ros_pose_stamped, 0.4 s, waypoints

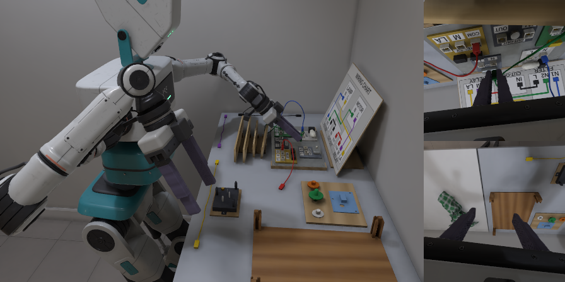R 343 -395 277, 43 -6 -90, 13 99 0, 89. L 572 261 79, 73 3 -69, -3 100 2, 12. Base. Camera 489 -945 699, -18 86 -47, 98 18 -5
right_pose: {position: {x: 0.3435, y: -0.3952, z: 0.2767}, orientation: {x: 0.061, y: 0.973, z: -0.015, w: 0.221}}
right_gripper: {position: 0.0890}
left_pose: {position: {x: 0.5720, y: 0.2615, z: 0.0791}, orientation: {x: -0.011, y: 0.918, z: 0.014, w: 0.396}}
left_gripper: {position: 0.0119}
base: {forward: 0.0000, left: 0.0000, turn_left: 0.000}

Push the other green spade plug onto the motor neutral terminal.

right_pose: {position: {x: 0.3434, y: -0.3957, z: 0.2766}, orientation: {x: 0.061, y: 0.973, z: -0.015, w: 0.220}}
left_pose: {position: {x: 0.5930, y: 0.2636, z: 0.0583}, orientation: {x: -0.019, y: 0.910, z: 0.009, w: 0.413}}
left_gripper: {position: 0.0000}
base: {forward: 0.0002, left: 0.0000, turn_left: 0.000}
